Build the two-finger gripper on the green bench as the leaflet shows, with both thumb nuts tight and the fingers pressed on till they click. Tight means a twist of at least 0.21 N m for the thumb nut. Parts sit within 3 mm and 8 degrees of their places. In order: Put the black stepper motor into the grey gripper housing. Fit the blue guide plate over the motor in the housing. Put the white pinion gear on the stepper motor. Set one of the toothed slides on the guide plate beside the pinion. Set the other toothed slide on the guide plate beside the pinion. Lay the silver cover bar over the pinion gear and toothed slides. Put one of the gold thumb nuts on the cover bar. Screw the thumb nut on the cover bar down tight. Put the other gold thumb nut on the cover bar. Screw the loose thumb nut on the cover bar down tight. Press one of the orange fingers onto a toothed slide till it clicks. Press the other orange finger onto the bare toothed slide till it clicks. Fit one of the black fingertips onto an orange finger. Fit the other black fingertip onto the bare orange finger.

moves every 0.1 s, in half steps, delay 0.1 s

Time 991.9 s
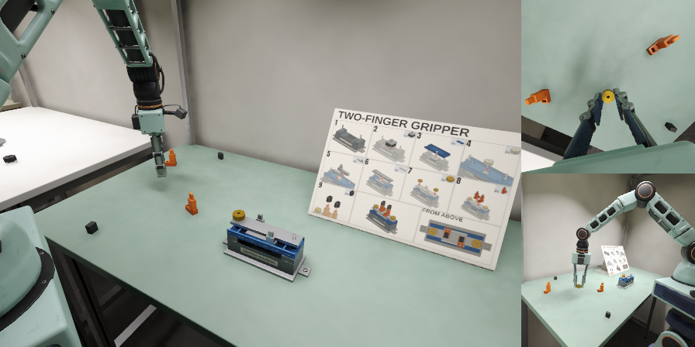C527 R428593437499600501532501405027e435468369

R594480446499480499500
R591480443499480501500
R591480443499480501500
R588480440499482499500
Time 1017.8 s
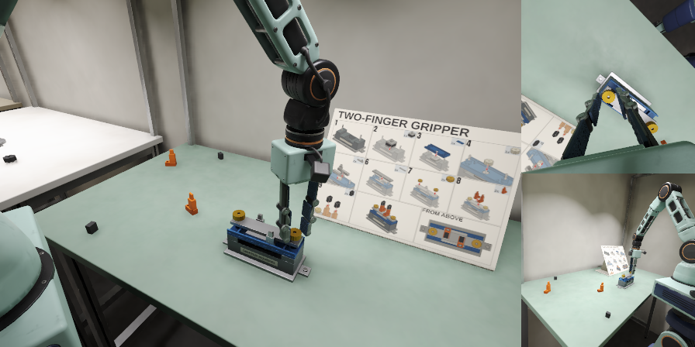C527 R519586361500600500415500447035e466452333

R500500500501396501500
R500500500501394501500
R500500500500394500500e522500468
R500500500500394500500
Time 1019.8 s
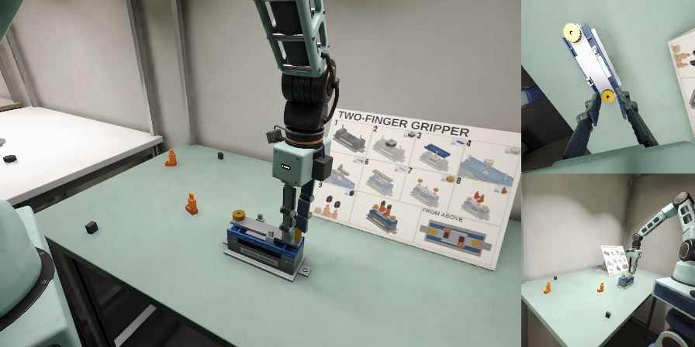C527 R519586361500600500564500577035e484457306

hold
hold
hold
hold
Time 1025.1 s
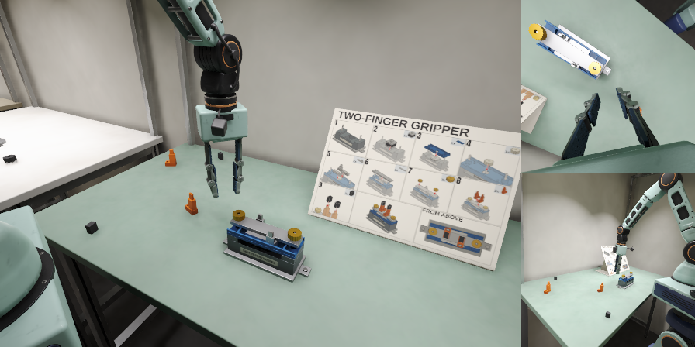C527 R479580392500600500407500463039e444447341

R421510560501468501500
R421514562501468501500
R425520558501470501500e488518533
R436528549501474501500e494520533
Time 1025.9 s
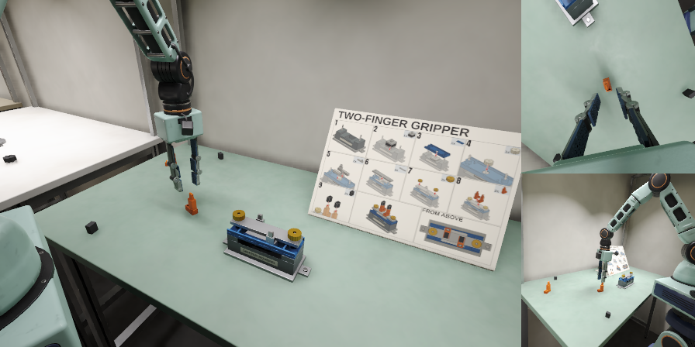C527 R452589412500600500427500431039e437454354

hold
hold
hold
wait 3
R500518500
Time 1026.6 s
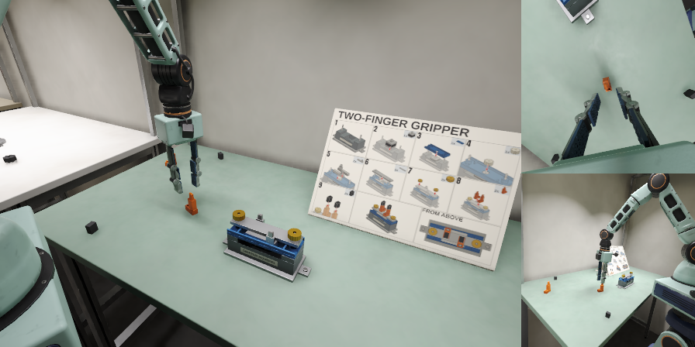C527 R452590412500600500428500431039e437455355

R500538500
R500550500
R500552500
R500548500
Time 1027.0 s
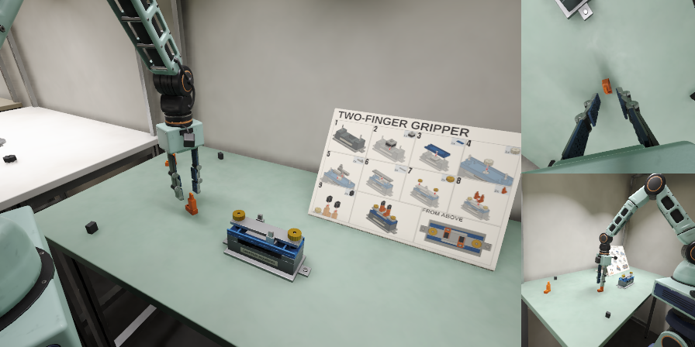C527 R452597412500600500428500431039e438458359

R500544500
R500532500
R500520500
R500508500
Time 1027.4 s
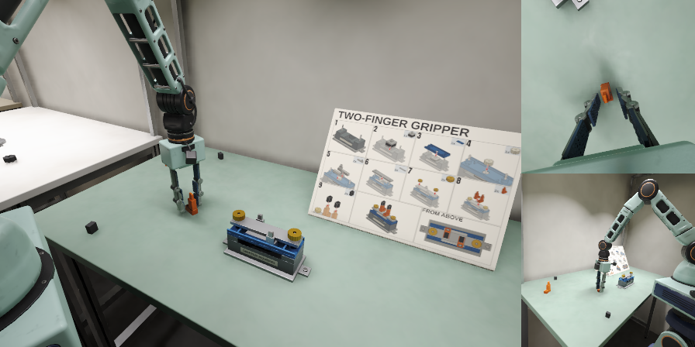C527 R452607412500600500428500431039e440464364

hold
hold
R500500500500500500469
hold
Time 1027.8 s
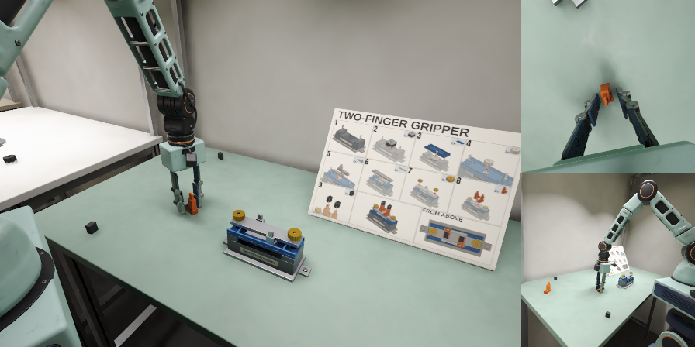C527 R452608412500600500428500431039e440464365

hold
hold
hold
hold
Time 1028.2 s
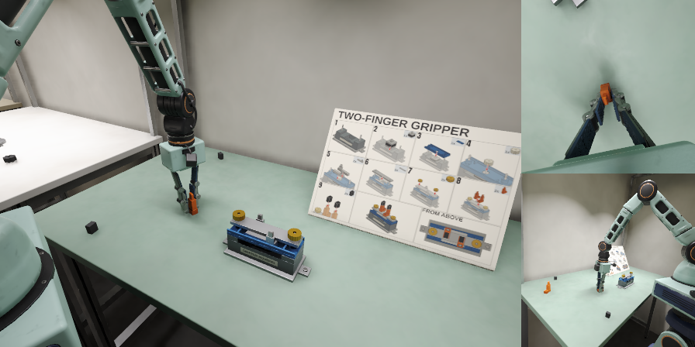C527 R452608412500600500428500431017e440464365

hold
hold
R501482499500494500500
R504464498500488500500
R511452497500478500500
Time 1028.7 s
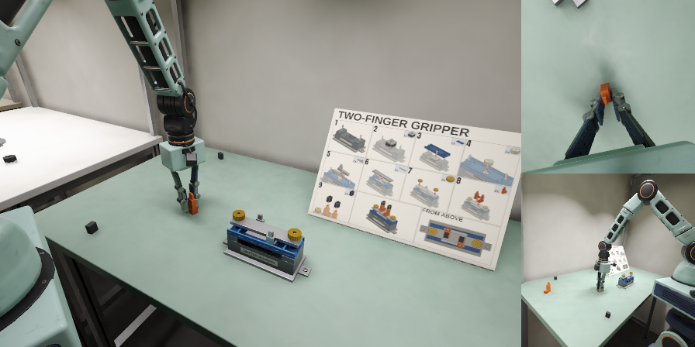C527 R452606412500600500429500430017e440463364

R521448492500468500500
R532452487500464500500
R544458484500462500500
R548468482499462501500
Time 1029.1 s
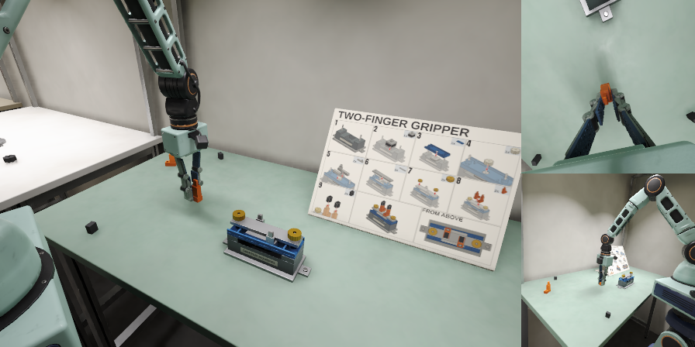C527 R457596410500600501446501416017e442457357

R553476482497462500500
R555480480499464499500
R555482478500464500500
R555482475500462500500
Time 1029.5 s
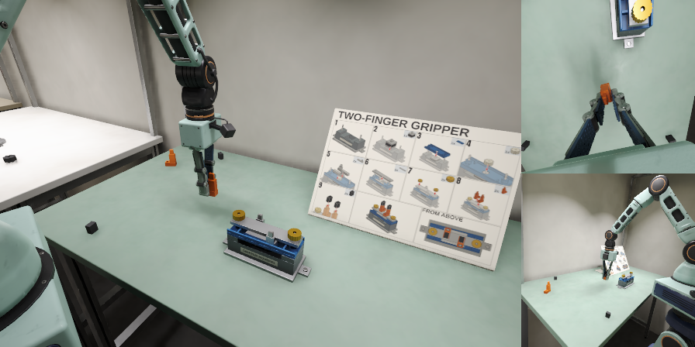C527 R468590406500600500472500404017e449454350

R553482473500462500500
R552482469500464500500
R549484466500464500500
R547484465499464499500
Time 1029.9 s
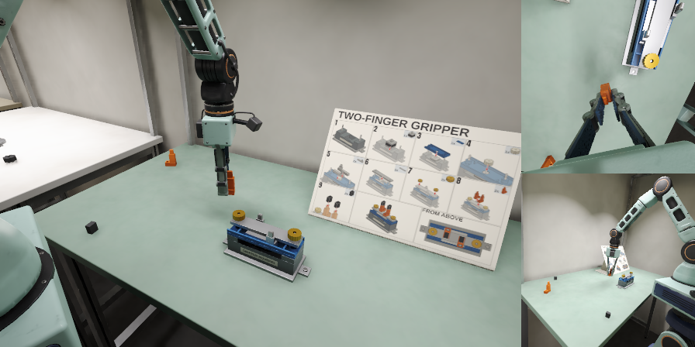C527 R480586400500600500500500400017e456452344

R546482464497462500500e528492463
R543482458499462501500e526492461
R542482457500462500500
R539482454500462500500
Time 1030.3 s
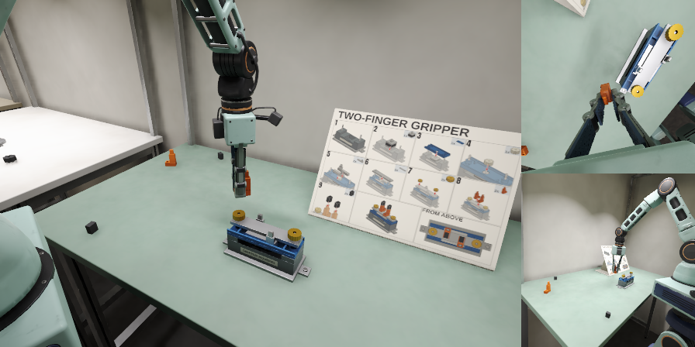C527 R490582392500600500528500404017e461451336

R534482453500464500500
R533484448500464500500
R530482448499462499500
R529484447497462500500
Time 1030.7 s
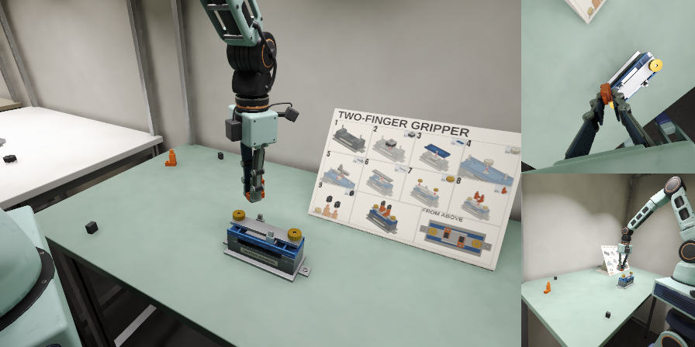C527 R498577380500600501557500418017e462447325

R526488447499464501500
R527496446500464500500
R526502447500464500500
R520518456500466500500
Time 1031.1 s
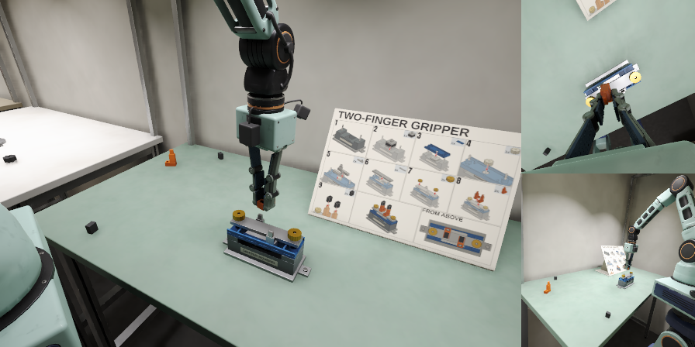C527 R504575370500600500576500434017e463446319

R516530469500470500500
R508530486499480499500
R503522494499488499500
hold
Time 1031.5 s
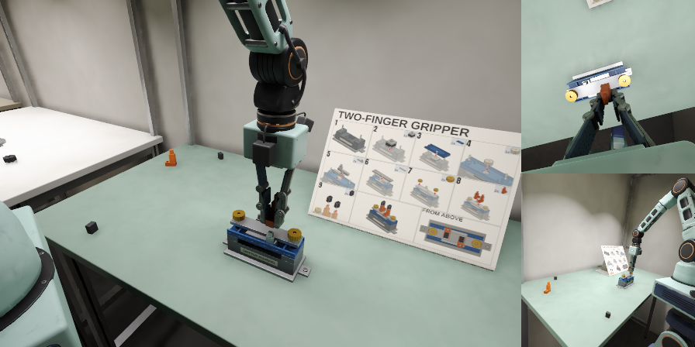C527 R507581363500600500588500453017e467447317

hold
R500500500
hold
hold
hold
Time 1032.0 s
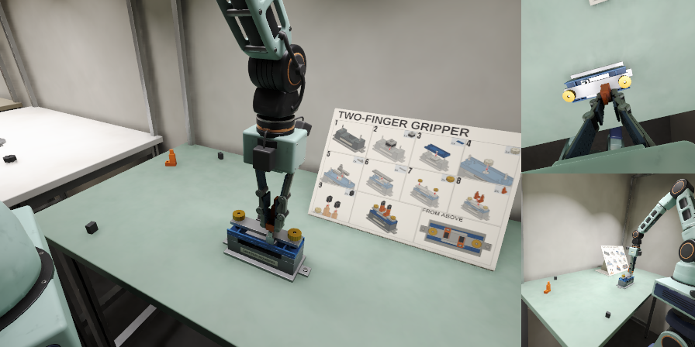C527 R507582362501600500589499454017e468447317

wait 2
R500506500
R500512500501500501500
R499514501
R500514500
R500516500
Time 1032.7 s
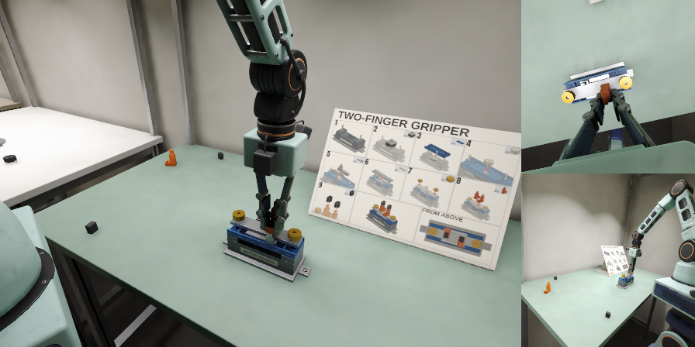C527 R507584362500600501589500454017e469448318

R500516500
hold
R500502500
hold
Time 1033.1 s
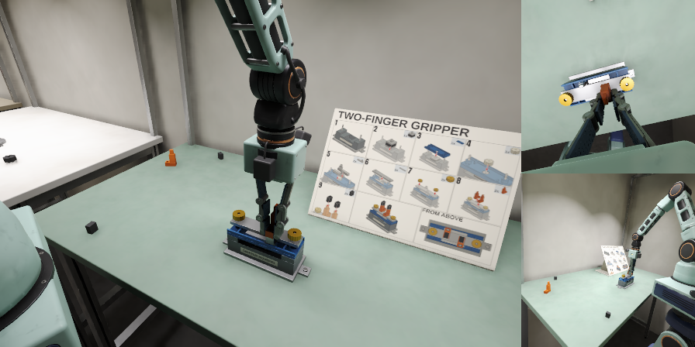C527 R507587362500600501589500454017e471449319

hold
R500508500
R500514500
R500518500
R500522500
R500522500
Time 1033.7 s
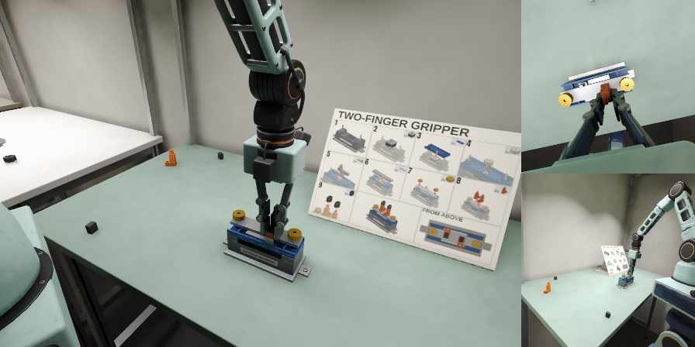C527 R507587362500600501589500454017e471450319

hold
hold
R500512500
R500504500
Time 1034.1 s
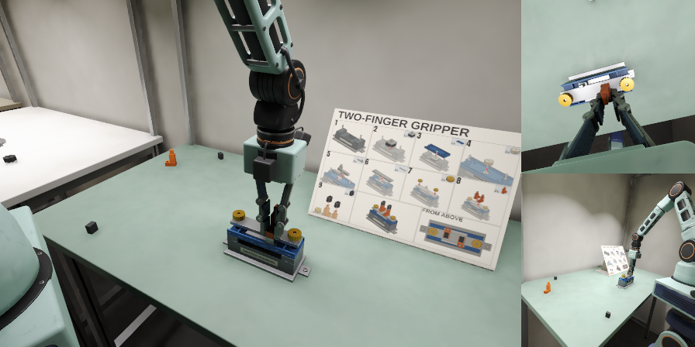C527 R507587362500600501589500454017e471450319

R500496500
R500492500
hold
hold
R500492500500500500510
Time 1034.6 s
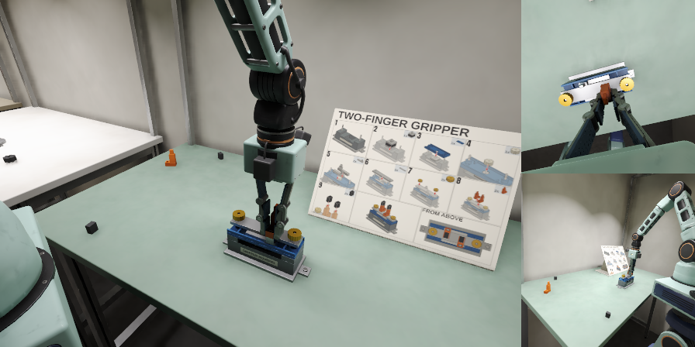C527 R507587363500600501589500454017e470449319

R500492500500500500507
hold
hold
R500502500
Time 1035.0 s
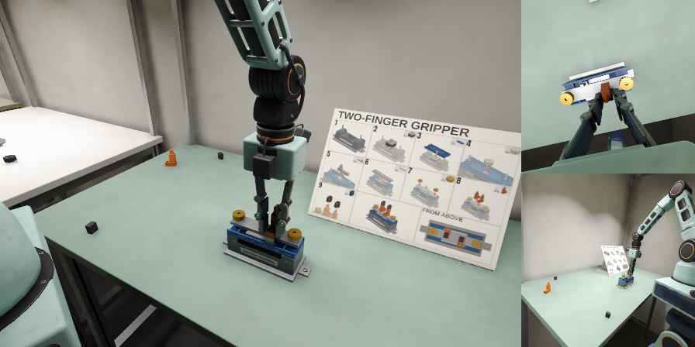C527 R507585362500600501589500454024e470449318

hold
hold
R500482500
R500462500
R499452499
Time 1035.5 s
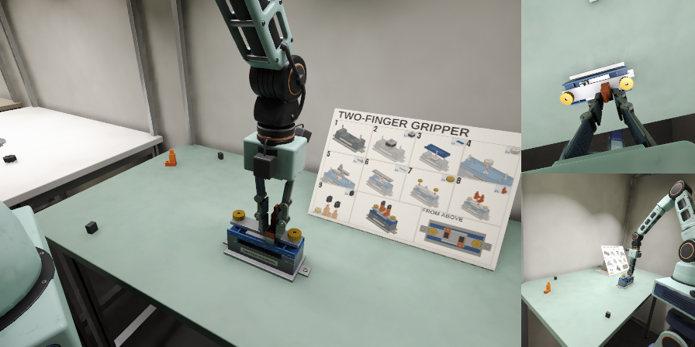C527 R507584363500600500589500454024e469448318

R499450501
R495444509500498500500
R486444517503498500503
R466464545504494498500
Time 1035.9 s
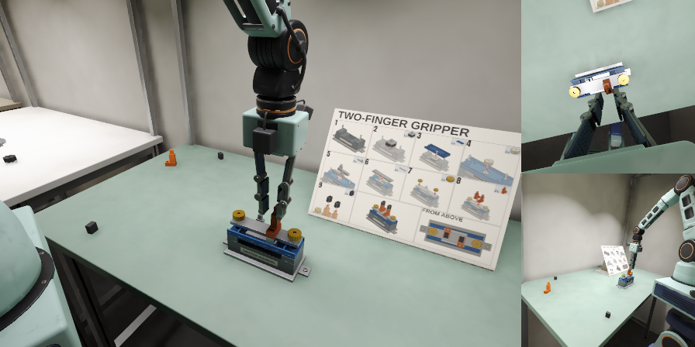C527 R507573363501600501589500454024e462444315

R446490570507490496504
R435508585508488497500e492500517
R434512583508490497500e499504521
R437512583511490497500
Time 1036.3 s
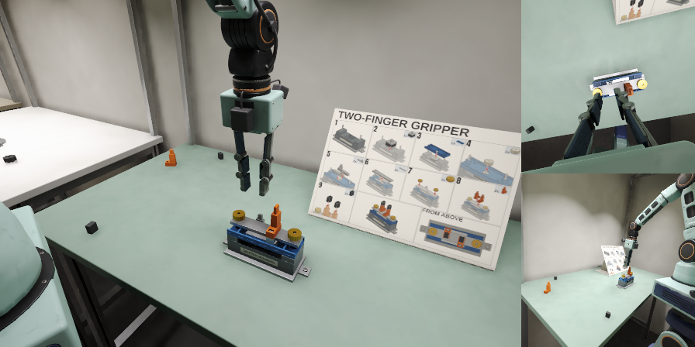C527 R496569377503600506592500460029e457442317

R434514586511488497505
R435516582511488497500
R437516583511490497503
R437514583511490497500
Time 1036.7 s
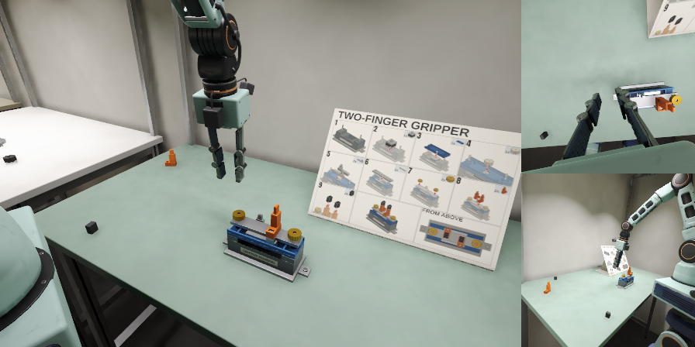C527 R482572395505599513595500468034e456444324

R435514585511488497500
R437516581510488498500
R434516583511490500500
R435516582511490497500
